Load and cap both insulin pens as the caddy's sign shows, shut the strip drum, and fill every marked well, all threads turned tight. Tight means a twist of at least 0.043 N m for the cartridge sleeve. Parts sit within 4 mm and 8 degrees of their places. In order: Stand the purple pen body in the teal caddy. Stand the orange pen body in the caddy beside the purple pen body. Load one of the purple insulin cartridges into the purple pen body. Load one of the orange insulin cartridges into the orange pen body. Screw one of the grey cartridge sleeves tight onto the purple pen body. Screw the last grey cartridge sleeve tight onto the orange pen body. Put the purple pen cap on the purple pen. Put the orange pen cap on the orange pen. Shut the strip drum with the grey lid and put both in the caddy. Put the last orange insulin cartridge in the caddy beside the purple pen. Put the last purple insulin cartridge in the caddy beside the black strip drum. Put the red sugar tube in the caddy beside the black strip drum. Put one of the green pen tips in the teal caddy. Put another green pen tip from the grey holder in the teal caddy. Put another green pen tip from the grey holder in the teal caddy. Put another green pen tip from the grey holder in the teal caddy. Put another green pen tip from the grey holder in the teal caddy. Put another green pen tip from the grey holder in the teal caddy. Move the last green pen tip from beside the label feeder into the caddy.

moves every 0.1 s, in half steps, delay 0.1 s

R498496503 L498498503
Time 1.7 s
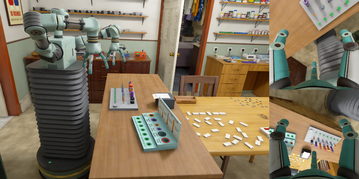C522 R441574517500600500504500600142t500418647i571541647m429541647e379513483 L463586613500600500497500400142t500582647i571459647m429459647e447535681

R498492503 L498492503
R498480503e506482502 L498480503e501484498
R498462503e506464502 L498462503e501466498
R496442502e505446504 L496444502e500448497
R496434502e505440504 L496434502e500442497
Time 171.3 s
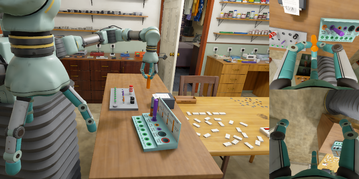C522 R460551322500600500517500598142t500418647i571541647m429541647e394490296 L526582506500600500570500428015t500516645i512493645m486492645e466528541

L520508437498504499500
L513508454
L506506477
L500502490
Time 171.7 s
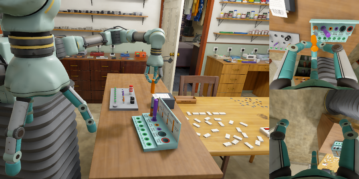C522 R460551322500600500517500598142t500418647i571541647m429541647e394490296 L529584495500600500568500427015t500516645i512493645m486492645e471529535

L498498499
hold
hold
hold
hold
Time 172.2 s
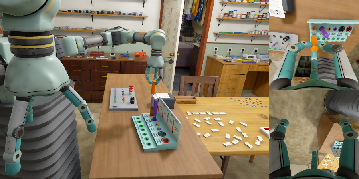C522 R460551322500600500517500598142t500418647i571541647m429541647e394490296 L530584494500600499568499427015t500516645i512493645m486492645e471529535

L498498503
hold
hold
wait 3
L499508502496500499500
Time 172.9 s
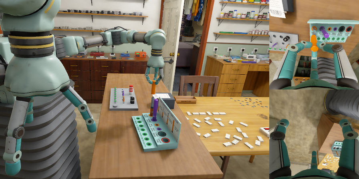C522 R460551322500600500517500598142t500418647i571541647m429541647e394490296 L530584494500600499568499427015t500516645i512493645m486492645e471529535

L500516503493500499500
L500522503
L499522502i476514483
L497528500
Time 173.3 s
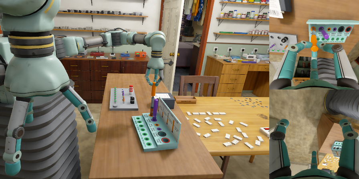C522 R460551322500600500517500598142t500418647i571541647m429541647e394490296 L530587494500600496568497427015t500516645i512493645m486492645e471532536

L497536500
L497546500
L497552500
L497552500
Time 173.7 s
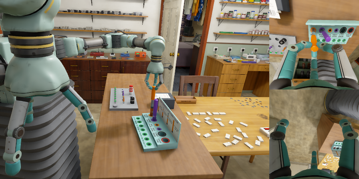C522 R460551322500600500517500598142t500418647i571541647m429541647e394490296 L530595494500600496568497427015t500516645i512493645m486492645e471536536

L497546500
L497536500
L497528500
L497518500
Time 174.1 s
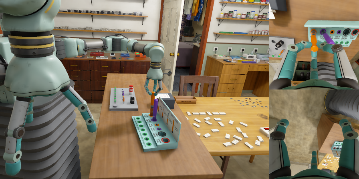C522 R460551322500600500517500598142t500418647i571541647m429541647e394490296 L530602494500600496568497427015t500516645i512493645m486492645e471540536

L497510500
hold
L497500500
hold
hold
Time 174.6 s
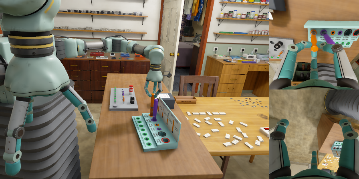C522 R460551322500600500517500598142t500418647i571541647m429541647e394490296 L530604494500600496568497427015t500516645i512493645m486492645e471540536

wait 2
L497502500
L497506500
L497510500
L500512500
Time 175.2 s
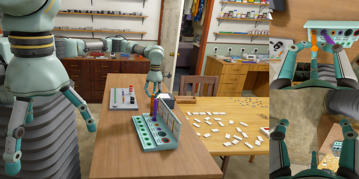C522 R460551322500600500517500598142t500418647i571541647m429541647e394490296 L530605494500600496568497427015t500516645i512493645m486492645e471541536

L500512500
L497512500
L496514502
L496518502500500500500t499478487
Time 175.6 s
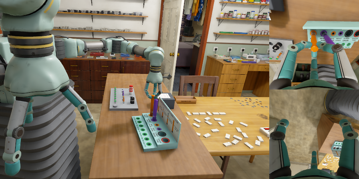C522 R460551322500600500517500598142t500418647i571541647m429541647e394490296 L530607494501600496568496427015t500516645i512493645m486492645e471542536

L498522503
L498526503
L498530503
L500500503500500500500t500479488i475515482m526515482
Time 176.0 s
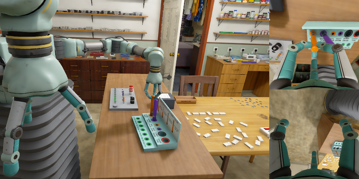C522 R459551322500600500517500598142t500418647i571541647m429541647e394490296 L530607494502600496568496427015t500516645i512493644m486492644e471543536

L499498504
hold
hold
hold
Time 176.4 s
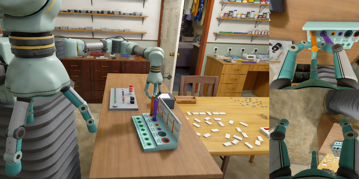C522 R460551322500600500517500599142t500418647i571541647m429541647e394490296 L531607494501600495568496427015t500516645i512493644m486492645e471542536

hold
L493500502502502501500t500481490i477513484m524514484
L495498503t500491496i489506494m512507494
L496498502t500501500i500500501m500500501
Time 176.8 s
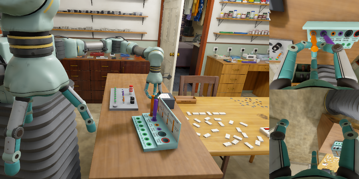C522 R460551322500600500517500598142t500418647i571541647m429541647e394490296 L530607494501600496567496426016t500516645i512493645m486492645e471542536

Lt500502500i501499500m499499500
L497496500t500502500i502499500m498499500
L496490502m499499499
L497476500
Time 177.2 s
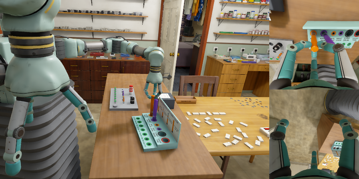C522 R460551322500600500517500598142t500418647i571541647m429541647e394490296 L530607494501600496567497426021t500519646i515491645m483491645e471542536

L496462502t500502500i502499500m498499500
L493444502t500509501i508495501m493496501
L488430506500496500500i509495501m492496501
L477422510500492500500t500507500i508496501m493496501
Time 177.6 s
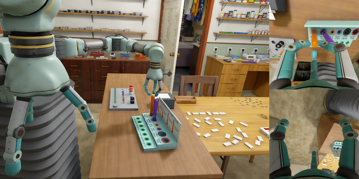C522 R460551322500600500517500598142t500418647i571541647m429541647e394490296 L530599495501600496568497426034t500526646i521488646m478488646e470538537

L464424517500484500500t500503500
L445440528502478501500
L429462535502470501500i501499500
L415492542502464501500
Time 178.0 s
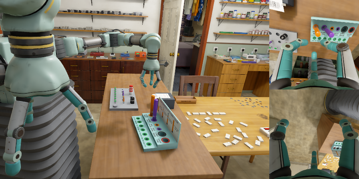C522 R460551322500600500517500598142t500418647i571541647m429541647e394490296 L522588499501600497576497435042t500529646i525486646m475486646e465533543

L406516548502460501500
L401534551502458501500
L399542550502458501500
L397544549502458501500
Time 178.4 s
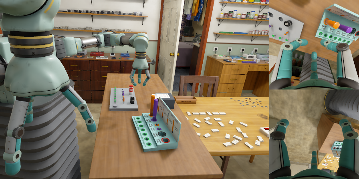C522 R460551322500600500517500598142t500418647i571541647m429541647e394490296 L506592507502600498589498455042t500529646i525485646m475486646e451537554

L397548549502458504500
L399550550502458504500
L400552548500458503500
L404558547502460501500
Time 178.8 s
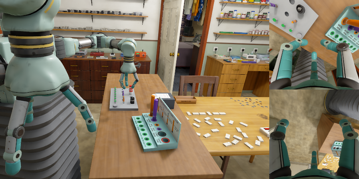C522 R460551322500600500517500598142t500418647i571541647m429541647e394490296 L489601516500600499598499479042t500529646i525485646m475486646e435541563

L410564543502462501500
L425564537502468501500
L439558528500474503500
L457548519502482501500
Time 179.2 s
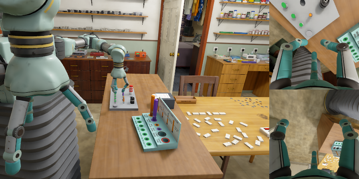C522 R460551322500600500517500598142t500418647i571541647m429541647e394490296 L475612523500600500600500499042t500529646i525485646m475486646e422542567

L469538514500488500500
L484522508500494500500
hold
L497500500
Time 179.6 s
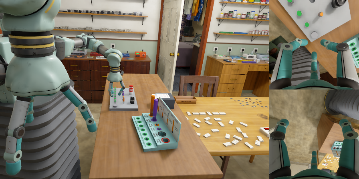C522 R460551322500600500517500598142t500418647i571541647m429541647e394490296 L471618525499600500600501505042t500529646i525485646m475486646e418542568

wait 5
L502502501
L505506504500500497500
L503514502
L500518503
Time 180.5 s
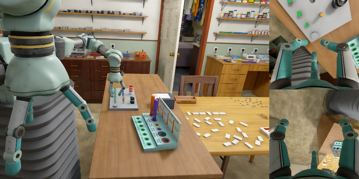C522 R460551322500600500517500598142t500418647i571541647m429541647e394490296 L472619525500600500600500505042t500529646i525485646m475486646e419542568

L497530500
L498540499
L498554499
L498562499
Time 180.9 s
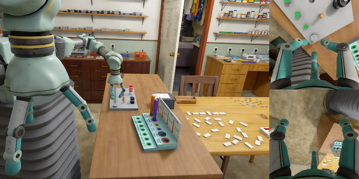C522 R460551322500600500517500598142t500418647i571541647m429541647e394490296 L472625525500600500600500505042t500529646i525485646m475486646e421543567

L497562500
L497554500t500496500i497502500m503502500
L498540499t500492500i494504500m507504500
L497528500t500494498i492505497m508504497
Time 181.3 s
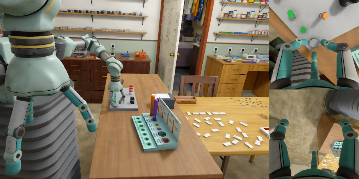C522 R460551322500600500517500598142t500418647i571541647m429541647e394490296 L472634525500600500600500505041t500528646i525486646m475486646e424545567

L498516499t500498500i498501500m502501500
Lt500496501i497502501m503502501
Lt500495499i495503499m505503499
Lt500486494i483510491m518510491
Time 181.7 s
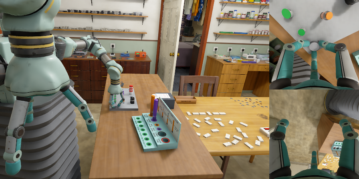C522 R460551322500600500517500598142t500418647i571541647m429541647e394490296 L472638525500600500600500505029t500522647i520489646m481489646e425546566

Lt500480488i474515482m526515482
Lt500482490i477513485m523513485
Lt500484491i478513486m521512487
L497494500t500481490i476515484m523513485
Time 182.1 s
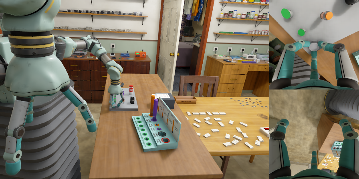C522 R460551322500600500517500598142t500418647i571541647m429541647e394490296 L472638525500600500600500505024t500520645i518489645m483490645e425546566

L497482500i475515483m524514484
L497468500t500480490m525514484
L503448502500498500500i475516483
L509432505
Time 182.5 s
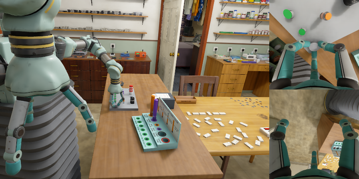C522 R460551322500600500517500598142t500418647i571541647m429541647e394490296 L472635525501600500600499505024t500520645i517488645m483491644e424545567

L523422513500496500500
L537422521500494500500
L558434533499488502500t500479489i476518483m524511485
L573450543499486502500
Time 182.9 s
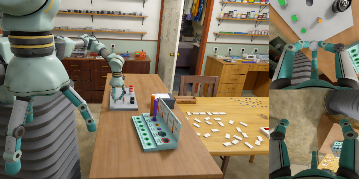C522 R460551322500600500517500598142t500418647i571541647m429541647e394490296 L477623528500600500600500508024t500521645i517488645m484492644e422543567

L585478547500484500500i477519483m523510486
L588502550500484500500
L581518546501486498500e561506482
L567524541501488498500e555504482
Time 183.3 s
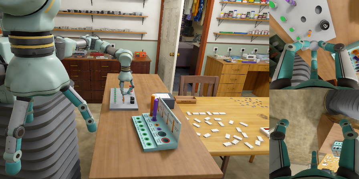C522 R460551322500600500517500598142t500418647i571541647m429541647e394490296 L490619535500600499599500516024t500521645i518490645m485490644e428544565

L549524529501492498500
L531522519501494498500t500480489i474516483m520515486
L514514508
L505506504
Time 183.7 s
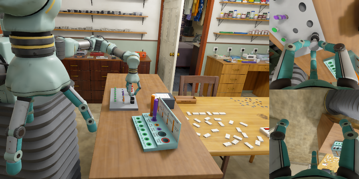C522 R460551322500600500517500598142t500418647i571541647m429541647e394490296 L500624541500600500598500522024t500521645i519490645m486490644e436545562

Lt500478488i474518481m520512487
hold
hold
hold
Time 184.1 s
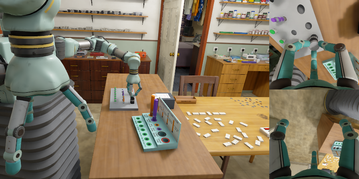C522 R460551322500600500517500598142t500418647i571541647m429541647e394490296 L501625541500600500598500522024t500521645i519490645m485491644e436545562

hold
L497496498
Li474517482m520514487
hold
